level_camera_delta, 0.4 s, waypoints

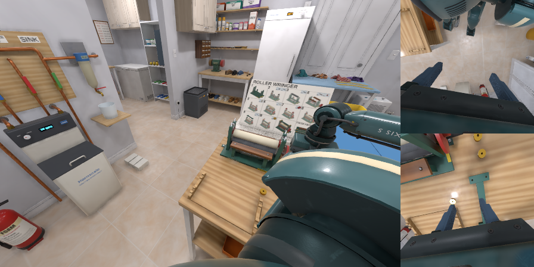R 360 373 329, 1 100 1, 87 0 -50, 54. L -241 94 15, 0 100 0, -78 0 -62, 110. Base. Head -39 34. Camera 540, 0 57 82, 100 0 0

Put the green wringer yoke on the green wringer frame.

R499571389499499502500 L500500500 B500500500
